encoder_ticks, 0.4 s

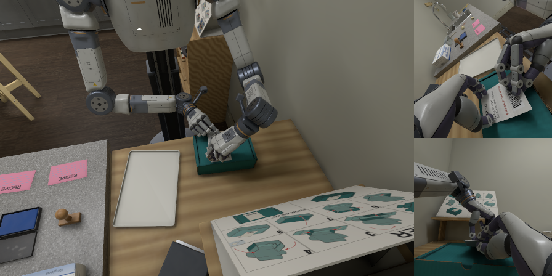R joints 23 9 -90 91 -79 -72 133, 432 149 97, 75 55 -37, 58 -27 77, 0, tips 15 40 124, 24 50 126, 6 55 123, -10 43 56, -22 42 51. L joints 27 21 -18 94 62 -95 -57, 513 145 87, 0 1 -100, -9 100 1, 42, tips 15 -19 124, 24 -75 125, 6 -75 125, -10 -40 66, -22 -40 59. Torso joints 830. Base. Camera 899 -7 747, -57 15 -81, 23 97 2
2313,2145,1027,3079,1148,1228,3562,0,15,40,124,24,50,126,6,55,123,-10,43,56,-22,42,51,2353,2289,1845,3119,2751,972,1400,42,15,-19,124,24,-75,125,6,-75,125,-10,-40,66,-22,-40,59,830,0,0,2048

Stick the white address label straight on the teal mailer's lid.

2315,2144,1028,3076,1150,1230,3563,0,17,48,122,22,45,124,6,51,122,-10,42,56,-22,42,51,2342,2286,1839,3094,2744,997,1375,42,15,-18,124,24,-76,125,6,-75,125,-10,-40,65,-21,-40,59,830,0,0,2048
